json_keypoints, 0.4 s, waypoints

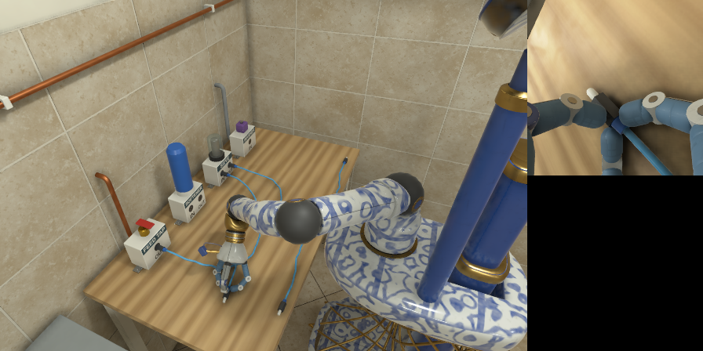R 450 287 7, -12 64 -76, 15 -75 -65, 14, tips 0 -17 131, 14 5 132, -13 4 131. Camera 81 756 907, 35 -70 -63, -91 -42 -3
{"arm": {"points": [464.1, 210.3, 98.5, 447.0, 299.3, 18.1, 452.0, 274.2, -3.7], "thumb": [0.0, -16.6, 131.3], "index": [13.8, 4.7, 131.5], "middle": [-12.7, 4.1, 131.4]}}

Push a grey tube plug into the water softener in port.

{"arm": {"points": [459.4, 207.9, 137.1, 447.9, 294.8, 54.5, 449.9, 280.1, 41.2], "thumb": [0.0, -13.3, 130.5], "index": [8.0, 4.5, 129.3], "middle": [-7.3, 3.3, 128.7]}}
